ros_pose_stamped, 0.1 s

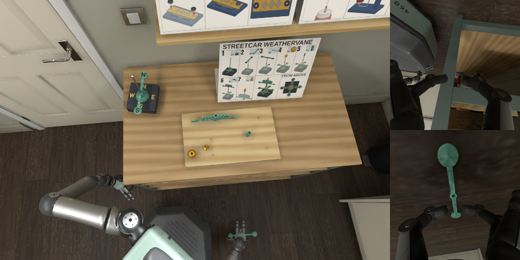R 372 -337 57, 25 -14 -96, 71 70 8, 24, tips 0 -22 129, 23 102 129, 0 20 130, -23 103 129. L 152 459 362, 41 -51 -76, 71 70 -8, 24, tips 0 22 129, 23 -103 129, 0 -20 131, -23 -103 129. Base. Camera 335 71 1960, 21 19 -96, 66 -75 -1
right_pose: {position: {x: 0.3719, y: -0.3375, z: 0.0573}, orientation: {x: 0.389, y: 0.910, z: -0.016, w: 0.142}}
right_gripper: {position: 0.0237}
right_thumb: {thumb_x: 0.0000, thumb_y: -0.0219, thumb_z: 0.1289}
right_index: {index_x: 0.0230, index_y: 0.1023, index_z: 0.1294}
right_middle: {middle_x: 0.0000, middle_y: 0.0195, middle_z: 0.1302}
right_ring: {ring_x: -0.0230, ring_y: 0.1029, ring_z: 0.1290}
left_pose: {position: {x: 0.1517, y: 0.4594, z: 0.3622}, orientation: {x: 0.349, y: 0.870, z: -0.169, w: 0.306}}
left_gripper: {position: 0.0243}
left_thumb: {thumb_x: 0.0000, thumb_y: 0.0215, thumb_z: 0.1288}
left_index: {index_x: 0.0230, index_y: -0.1027, index_z: 0.1291}
left_middle: {middle_x: 0.0000, middle_y: -0.0204, middle_z: 0.1308}
left_ring: {ring_x: -0.0230, ring_y: -0.1026, ring_z: 0.1292}
base: {forward: 0.0000, left: 0.0000, turn_left: 0.000}

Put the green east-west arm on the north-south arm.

right_pose: {position: {x: 0.3742, y: -0.3360, z: 0.0278}, orientation: {x: 0.389, y: 0.910, z: -0.016, w: 0.142}}
right_gripper: {position: 0.0243}
right_thumb: {thumb_x: 0.0000, thumb_y: -0.0220, thumb_z: 0.1291}
right_index: {index_x: 0.0230, index_y: 0.1022, index_z: 0.1295}
right_middle: {middle_x: 0.0000, middle_y: 0.0198, middle_z: 0.1304}
right_ring: {ring_x: -0.0230, ring_y: 0.1022, ring_z: 0.1293}
left_pose: {position: {x: 0.1516, y: 0.4594, z: 0.3619}, orientation: {x: 0.349, y: 0.870, z: -0.169, w: 0.306}}
left_thumb: {thumb_x: 0.0000, thumb_y: 0.0218, thumb_z: 0.1289}
left_middle: {middle_x: 0.0000, middle_y: -0.0205, middle_z: 0.1307}
left_ring: {ring_x: -0.0230, ring_y: -0.1028, ring_z: 0.1295}
base: {forward: 0.0000, left: 0.0001, turn_left: 0.000}
